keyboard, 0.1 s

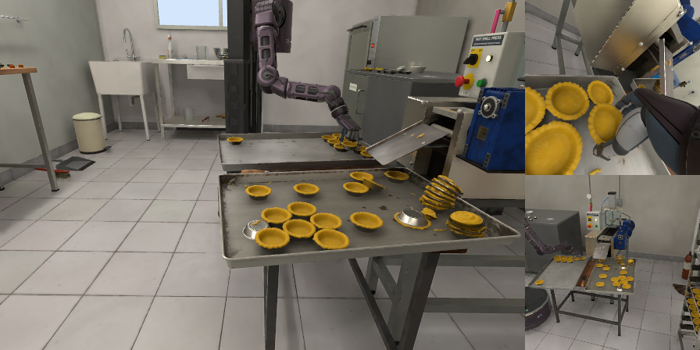R 343 309 1119, -1 100 0, 67 0 -75, 42, tips 12 3 104, 13 76 105, 5 38 54, -9 35 49, -18 34 44. Base. Camera 359, 1 37 93, 100 -2 0

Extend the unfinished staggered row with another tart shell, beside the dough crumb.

> r1 e1 x15
